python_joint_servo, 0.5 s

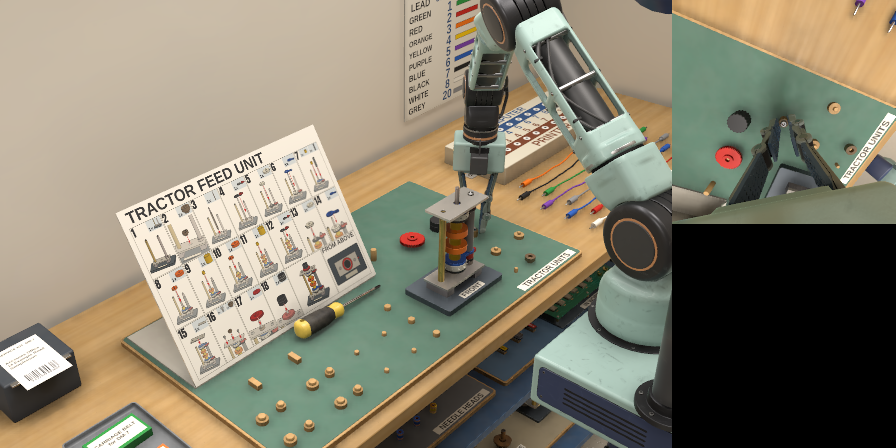R joints 9 47 -26 95 28 45 5, 499 -246 846, 0 1 -100, -80 -60 -1, 16. Torso joints 353. Base. Camera -379 981 1748, 62 -60 -52, -71 -70 -4
arm.servo_j([0.162, 0.815, -0.458, 1.655, 0.485, 0.791, 0.087])
arm.gripper.move(0.016)
torso.move(0.353)
base.move(0.000, 0.000, 0.000)

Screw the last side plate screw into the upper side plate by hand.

arm.servo_j([0.161, 0.817, -0.458, 1.651, 0.484, 0.795, 0.092])
arm.gripper.move(0.000)
